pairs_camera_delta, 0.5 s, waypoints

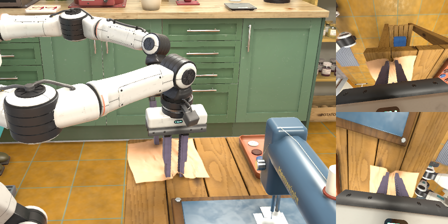R 15 140 962, -2 86 50, -98 7 -17, 20. L -15 76 1103, 6 100 1, 98 -7 16, 20. Camera 1325, 0 -92 -40

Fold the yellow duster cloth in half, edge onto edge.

R: position x=+6 y=+3 z=+2 rotation rx=+0.0 ry=-0.1 rz=+0.0 grip=-17 | L: position x=+6 y=+3 z=+3 rotation rx=+0.4 ry=-0.4 rz=-0.2 grip=-15
